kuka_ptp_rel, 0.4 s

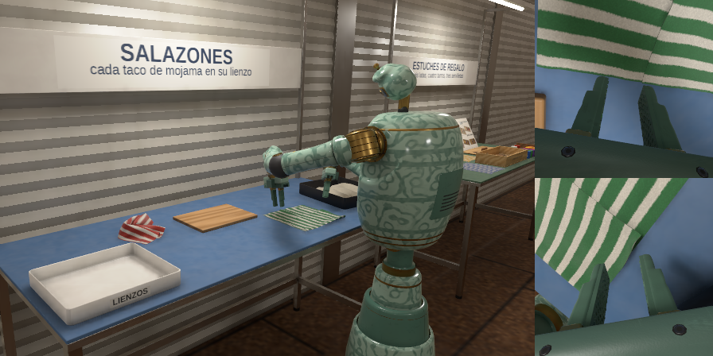R joints 39 8 -22 89 158 156 102, 461 -104 80, -15 34 -93, 70 -63 -34, 31. L joints 73 22 -76 68 117 -118 -4, 514 152 73, -20 0 -98, -98 -3 20, 31. Torso joints 403. Base. Camera -795 1474 643, 70 -67 -24, -69 -73 2

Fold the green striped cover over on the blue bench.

R: PTP_REL {A1 6.16, A2 0.32, A3 -7.55, A4 -4.40, A5 0.79, A6 -1.80, A7 -9.00}
L: PTP_REL {A1 0.39, A2 0.63, A3 0.45, A4 2.99, A5 -3.04, A6 1.86, A7 0.98}
